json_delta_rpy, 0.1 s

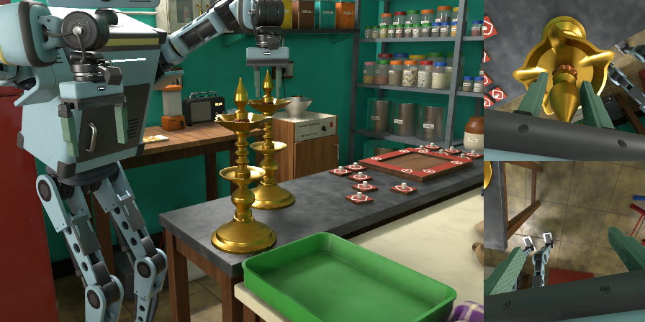R 477 -398 265, 0 0 -100, 0 -100 0, 110. L 577 102 312, -1 0 -100, -91 -41 1, 42. Base. Camera 1151 -949 449, -51 82 -26, 85 53 -2

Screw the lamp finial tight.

{"left": {"rotation": {"roll": 0.0, "pitch": 0.0, "yaw": -1.5}, "grip": 0.02}}
